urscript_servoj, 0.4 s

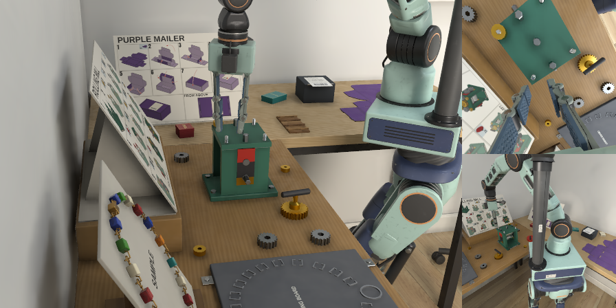R joints -73 32 -29 93 17 59 111, 356 408 205, 1 0 -100, -96 -30 -1, 34. Torso joints 388. Base. Camera -116 1446 633, 37 -83 -41, -91 -42 3
servoj([-1.2712, 0.5579, -0.5129, 1.6200, 0.3009, 1.0363, 1.9419])
rq_move(192)
set_torso([0.388])
set_base([0.000, 0.000, 0.0000])

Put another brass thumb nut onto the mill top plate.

servoj([-1.3082, 0.6986, -0.3571, 1.4661, 0.2675, 1.0188, 1.7167])
rq_move(179)
set_base([0.000, 0.000, 0.0001])
